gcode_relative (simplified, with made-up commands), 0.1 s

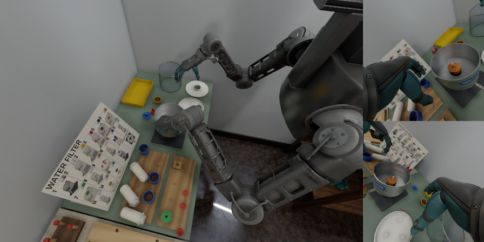R 508 -173 1033, 0 0 -100, 94 35 0, 96, tips 15 -12 123, 21 106 124, 4 106 125, -13 107 122. L 546 140 986, 0 -1 -100, -96 28 0, 64, tips 15 -7 125, 24 -86 125, 6 -86 126, -10 -40 66. Base. Camera 434 517 1638, 8 -56 -82, -98 -19 3

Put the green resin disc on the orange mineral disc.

T2 G91 G1 X-4.3 Y21.7 Z-6.5 A0.0 B0.0 C0.0 S63.8
